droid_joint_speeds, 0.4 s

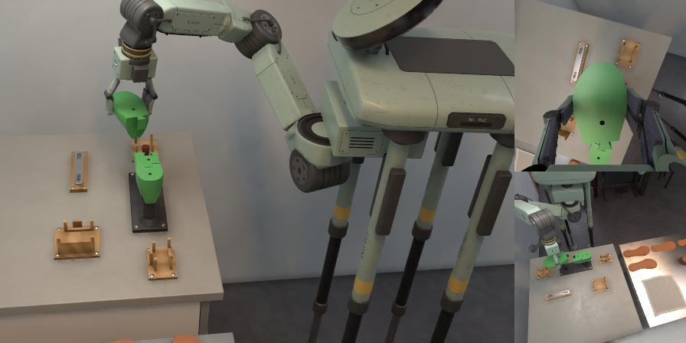R joints 67 122 -65 95 -63 106 107, 673 -85 220, 13 -10 -99, -93 -37 -9, 75. Torso joints 604. Base. Camera 584 1336 1072, -13 -80 -58, -99 9 9

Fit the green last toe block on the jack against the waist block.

[0.01, -0.05, 0.00, 0.12, 0.07, 0.18, 0.76, 0.45, 0.005, 0.000, 0.000, 0.000]
